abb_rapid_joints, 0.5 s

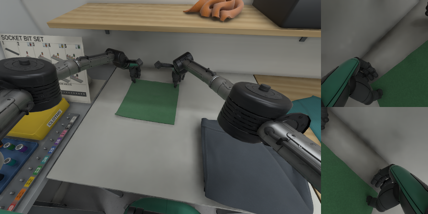R joints 82 -11 -82 17 55 -45 33, 719 18 818, 1 0 -100, 99 10 1, 30, tips 15 24 124, 21 69 125, 4 70 126, -13 70 122, -28 72 109. L joints 89 26 -105 40 96 -34 6, 734 248 818, 1 0 -100, -99 17 -1, 30, tips 15 -24 125, 21 -69 125, 4 -69 125, -12 -70 122, -28 -72 109. Torso joints 238. Base. Head 8 42. Camera 139 12 1286, 64 10 -76, 14 -99 -2
T_ROB_R: MoveAbsJ [82.0,-11.3,-82.2,16.8,55.1,-44.9,32.9], vmax, fine, tool0;
T_ROB_R: g_MoveTo 29.9;
T_ROB_R: Set_thumb [15.1,24.4,124.4];
T_ROB_R: Set_index [21.1,69.0,125.1];
T_ROB_R: Set_middle [3.8,69.6,125.7];
T_ROB_R: Set_ring [-12.8,70.2,121.7];
T_ROB_R: Set_little [-27.7,72.0,109.3];
T_ROB_L: MoveAbsJ [89.1,26.0,-105.4,39.7,96.2,-34.5,5.9], vmax, fine, tool0;
T_ROB_L: g_MoveTo 30.1;
T_ROB_L: Set_thumb [14.9,-24.2,124.6];
T_ROB_L: Set_index [21.0,-69.3,125.3];
T_ROB_L: Set_middle [4.3,-69.4,125.2];
T_ROB_L: Set_ring [-12.4,-70.1,121.9];
T_ROB_L: Set_little [-27.9,-72.1,109.2];
Set_torso [238.2];
Set_base [0.0,0.0,0.0];
Set_head [8.0,42.0];

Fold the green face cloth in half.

T_ROB_R: MoveAbsJ [81.8,-14.0,-81.1,11.8,56.0,-43.4,30.0], vmax, fine, tool0;
T_ROB_R: g_MoveTo 30.9;
T_ROB_R: Set_thumb [15.0,23.5,124.4];
T_ROB_R: Set_index [21.1,69.3,125.0];
T_ROB_R: Set_middle [3.8,69.8,125.3];
T_ROB_R: Set_ring [-12.8,70.1,121.8];
T_ROB_R: Set_little [-27.6,71.8,109.3];
T_ROB_L: MoveAbsJ [88.1,24.9,-104.6,37.5,96.9,-34.4,4.2], vmax, fine, tool0;
T_ROB_L: Set_thumb [15.0,-24.6,124.8];
T_ROB_L: Set_index [21.0,-69.7,125.3];
T_ROB_L: Set_middle [4.2,-69.7,125.2];
T_ROB_L: Set_ring [-12.4,-70.6,121.9];
T_ROB_L: Set_little [-27.8,-72.4,109.2];
Set_base [0.1,0.2,0.0];
Set_head [7.9,42.0];
